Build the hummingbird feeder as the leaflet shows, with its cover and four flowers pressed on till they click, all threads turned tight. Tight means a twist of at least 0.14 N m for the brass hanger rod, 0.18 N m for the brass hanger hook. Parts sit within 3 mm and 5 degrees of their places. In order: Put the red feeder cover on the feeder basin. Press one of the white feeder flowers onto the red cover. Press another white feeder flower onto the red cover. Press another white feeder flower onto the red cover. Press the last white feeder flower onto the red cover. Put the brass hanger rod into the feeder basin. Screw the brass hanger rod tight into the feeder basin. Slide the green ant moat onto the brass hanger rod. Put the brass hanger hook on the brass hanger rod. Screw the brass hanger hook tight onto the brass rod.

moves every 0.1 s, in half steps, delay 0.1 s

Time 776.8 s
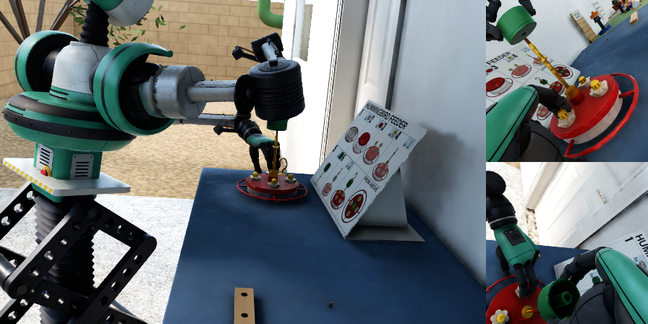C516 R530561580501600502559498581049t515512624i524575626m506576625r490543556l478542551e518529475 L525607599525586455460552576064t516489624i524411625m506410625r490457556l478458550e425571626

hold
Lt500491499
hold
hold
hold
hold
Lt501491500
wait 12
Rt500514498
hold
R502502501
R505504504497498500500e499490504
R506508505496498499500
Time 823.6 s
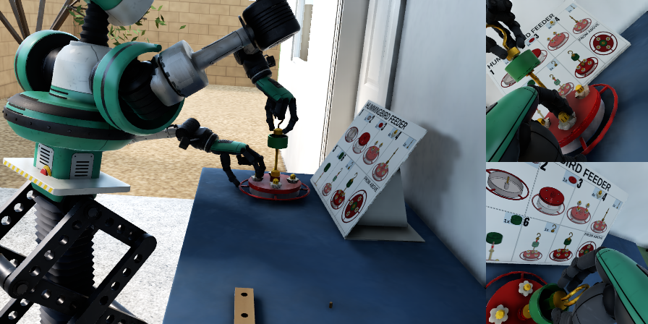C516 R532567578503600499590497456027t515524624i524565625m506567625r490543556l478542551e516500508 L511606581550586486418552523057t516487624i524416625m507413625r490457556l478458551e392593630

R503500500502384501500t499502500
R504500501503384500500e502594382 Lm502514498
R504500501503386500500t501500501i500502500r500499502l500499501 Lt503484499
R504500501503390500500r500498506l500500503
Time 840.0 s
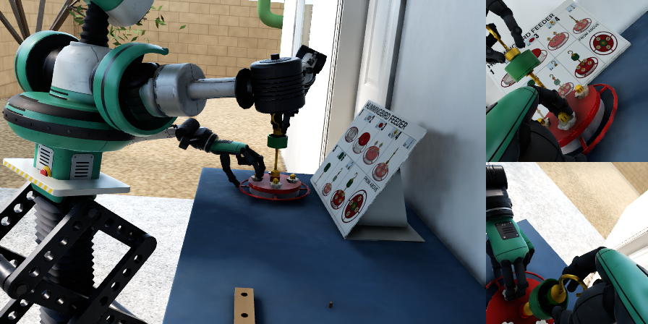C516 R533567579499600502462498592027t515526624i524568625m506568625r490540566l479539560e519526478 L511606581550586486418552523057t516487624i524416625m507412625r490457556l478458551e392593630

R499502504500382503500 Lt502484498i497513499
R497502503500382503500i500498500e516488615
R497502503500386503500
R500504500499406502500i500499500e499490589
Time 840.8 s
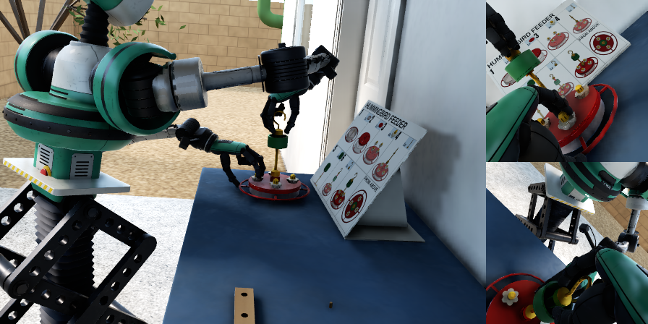C516 R532568579497600499402497479026t515526624i524567625m506568625r490540566l479539560e525523513 L511606581550586486418552523058t516487624i524416625m507412625r490457556l478458551e392593630

R502500501499500502500
hold
Rm500499500 Lm501513498
hold
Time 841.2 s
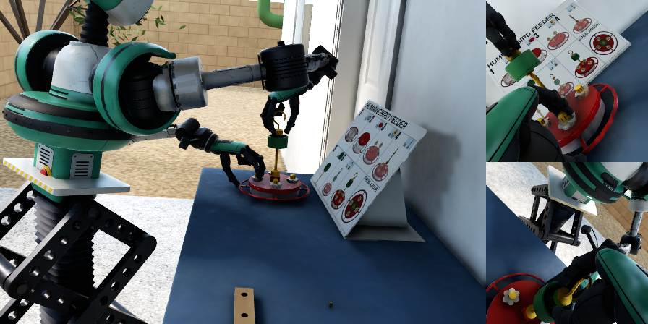C516 R532568579496600499403496478027t515526624i524568625m506568625r490540566l479539560e524522514 L511606581550586486417552523057t516487624i524416625m507412625r490457556l478458551e392593630

Lm501514498
hold
Li497514498m502514498
hold
Rt500501500 Li497513499
R504500498t500505500i500494500m500495500 Lm502513498
R504498495501502498500i500490500
R504498495501506498500t500505500i500495500m500500499
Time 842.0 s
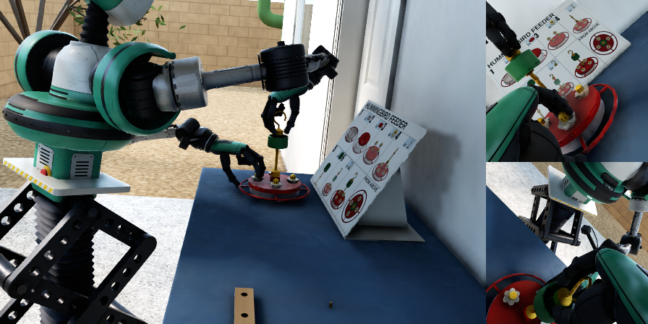C516 R532568578496600499403496478025t515527624i524567625m506567626r490540566l479539560e524522514 L511606581550586486418552523058t516487624i524416625m507412625r490457556l478458551e392593630

R504498498500510500500t501500500i500495500m500501499 Lm501514498
R503498500500528500500t501510497i499497498m500493497l500500499 Lt501485499
R502500501500554500500t503523491i498489496m500485495r500500497l500500497 Li496514499
R500500500500580500500t504535484i497483493m499479492e499502425 Lm502515498e497504497
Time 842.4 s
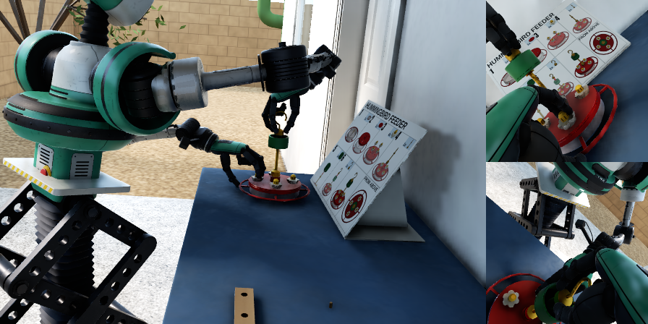C516 R532568578497600499401497489018t515531624i524560626m506567625r490540566l479539560e525522511 L511606581550586486417551523058t516486624i524416625m507412625r490457556l478458551e392593630

R500500500500600500500t504534483i497484493m499479491r500500497l501500497 Lm502515498
R502504501500610500500t502527486i497490495m499482492r500500497l501501498 Lm502513498
R503506503500614500500t503527486i497491496l501501498e477516390
R505506504501614498500t503524488i498493497m499482493r500500497l500500498
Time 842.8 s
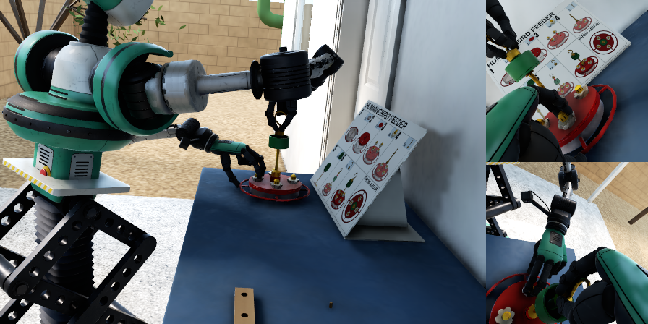C516 R532567578498600501422497562004t516540622i523553623m506565625r490540562l479540556e524524492 L511606581549586486417551523058t516486624i524415625m506411626r490457556l478458551e392593630

R505506504501612498500t503522489i498493497m500483493r500500497l500500498 Lt500486498
R507506504500606500500l500500498
R509506502498600499500t502520490i498494497r500501498l500501498 Li497513499
R510506501498598499500t502519491m500484494l500501498
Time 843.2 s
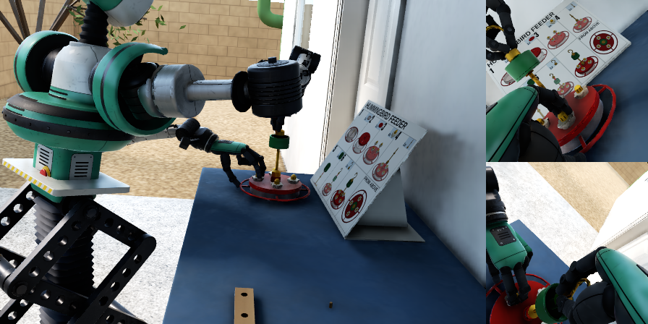C516 R531567578499600503490497599004t516540622i523553623m506565625r491540559l479540553e518528474 L511606581549586486417551523057t516485624i524415625m506411626r490457556l478458551e392593630

R511508499498598499500t502518492i499495498m500485495r499501498e492494491 Lt500487499
R513508498498598499500t502517493l500501499e502480510
R513508498498582499500r499501499
R511508496497560497500t500516493i498496498
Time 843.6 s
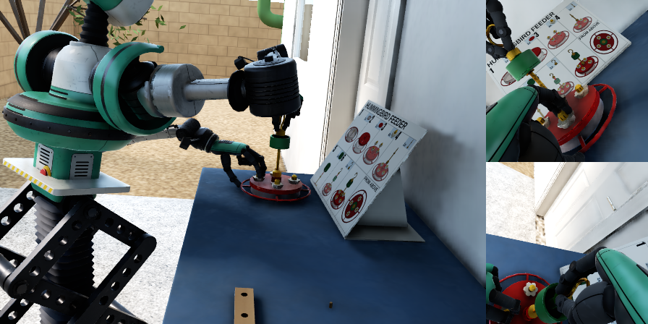C516 R531567579501600504556496583004t518540622i524553623m506565625r490541557l478541551e516527471 L511606581549586486417551523057t515484624i524414625m506410626r490457556l478458551e392593630

R510508495497534497500t500515493m499486495r500502499
Rt500514493
Ri498496498m500487495
Rt500516493m500486495
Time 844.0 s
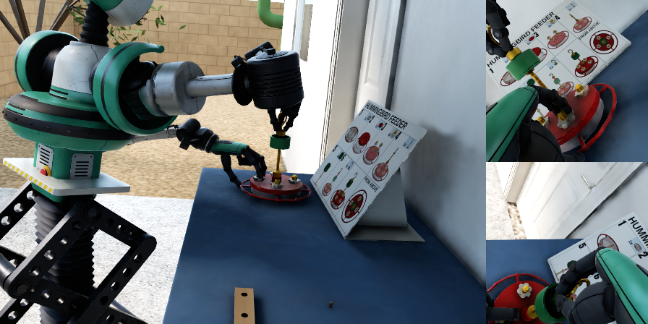C516 R531567579503600504571495570004t518540622i523554623m505565625r490543556l478542551e518525475 L511606581549586486417551523057t514484624i524414625m506409626r490457556l478458551e392593630

Rt500519491i498494497m500485494
Lt502488499
Rt500520491
Ri498493497
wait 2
R510508495497520500500i498494497
R510508495497550500500
R508508497497568500500t500519491e512458556
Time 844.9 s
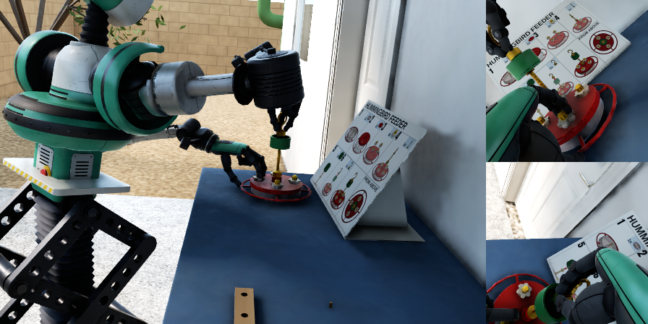C516 R531567579503600503575496566004t518540622i523554623m505565625r490543556l478542551e518524476 L511606581549586486417551523057t515484624i524414625m506409626r490457556l478458551e392593630

R508508497497574500500e512454566
R508508494497576500500e508456573
R507508492497576500500 Lt503489499
R505508494497558500500
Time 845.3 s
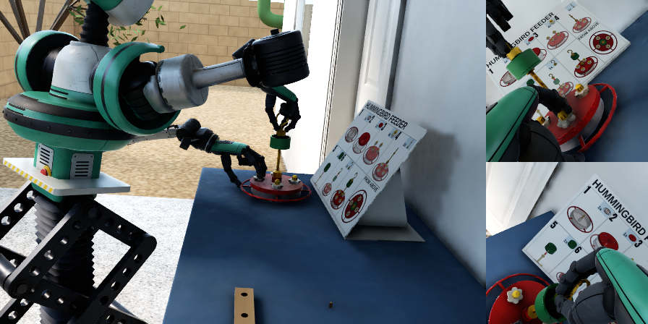C516 R532567580504600502596496528004t518540622i523554623m505564625r490543556l478542551e520515489 L511606581549586486417551523057t515484624i524414625m506409626r490457556l478458551e393593630

R505510494497528500500 Li496515499m502517498
Lm502518498
Lm502517498
hold
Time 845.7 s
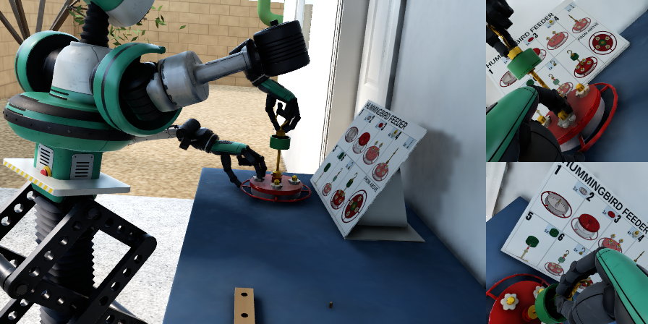C516 R532567580504600501600496495005t518539622i523553623m505564625r490543556l478542551e521512497 L511606581549586486417551523057t515484624i524414625m507409626r490457556l478458551e393593630

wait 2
Lt504488499m501516498
hold
R504508495497506500500 Lm501517498
R502508494497530500500 Lm501518497
R502508494499558502500
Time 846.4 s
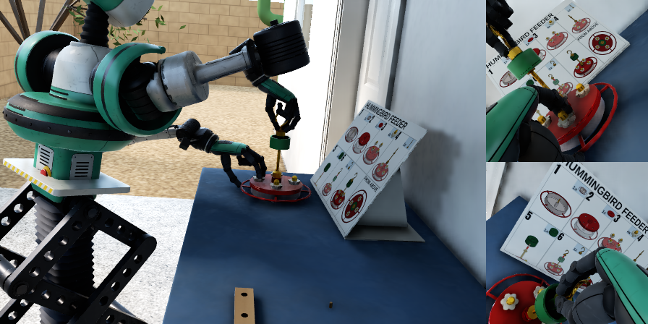C516 R532567579504600501600496494004t518539622i523553623m505564625r490543556l478542551e521511497 L511606580549586486418551524057t515484624i524414625m507409626r490457556l478458551e392593630

R502510494499572502500e496484568
R501510496496574502500e490476566
R500510494496576502500e486476565
R500510494497570500500e485482556 Lt505488498
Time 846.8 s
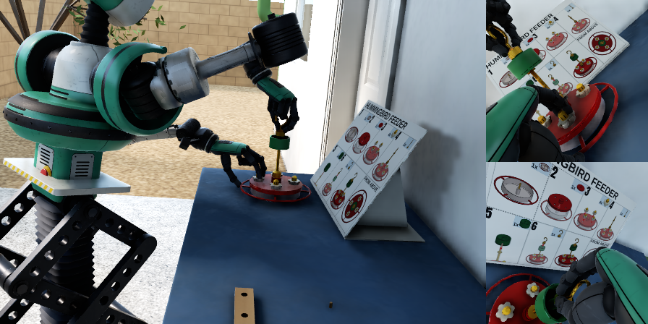C516 R532567579504600499586497449005t517539622i523553623m505564625r490543556l478542551e520507510 L511606580549586486418551524057t515484625i525414625m507410626r490457556l478458551e392593630

R500510497497544500500e491490535 Lm501518497
Lm501518497
R498510496499504502500
Lt505487499
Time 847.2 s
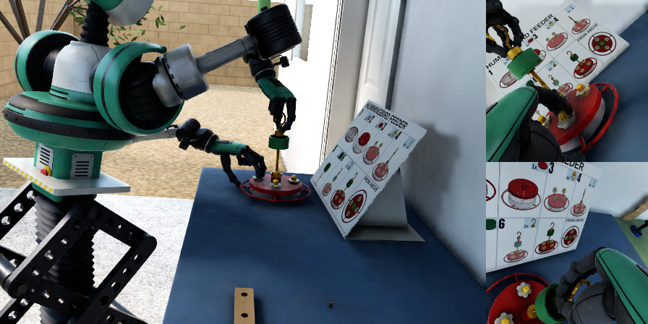C516 R532566579503600498565496424004t516539622i523553623m505564625r490543556l478542551e518504517 L511606580550586486418552524057t515485624i524415625m507410626r490457556l478458551e392593630

R500510497 Lt505486499
hold
hold
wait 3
R500510497499504502500
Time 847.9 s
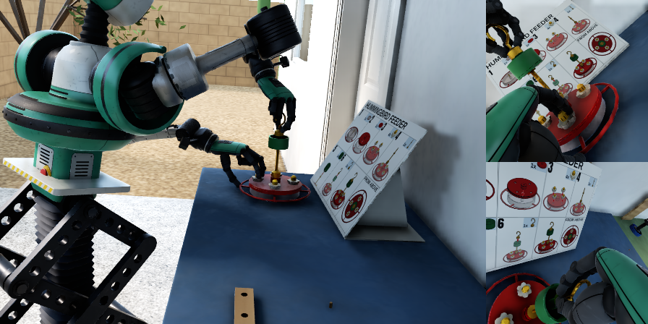C516 R532566579503600498564496423004t516539622i523553623m505564624r490543556l478542551e518505517 L511606580550586486418552524057t515485624i524415625m507411626r490457556l478458551e392593630

R500510494499524502500e491490516
R500510494499544502500e488488526
R498510496499554502500e489494533
R498512496499556502500e488492532
